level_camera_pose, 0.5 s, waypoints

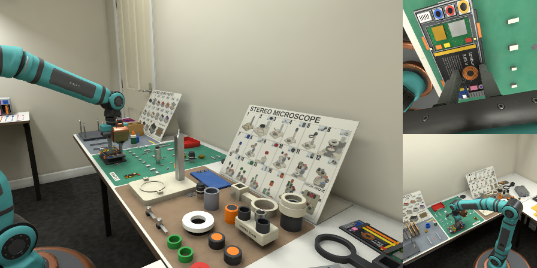R -390 353 1110, -1 100 0, 83 1 56, 33. Base. Camera 1182, 0 24 97, 100 0 0
R403588528499600500583501556033 B500500500

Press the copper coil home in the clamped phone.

R403587527499600500583501556033
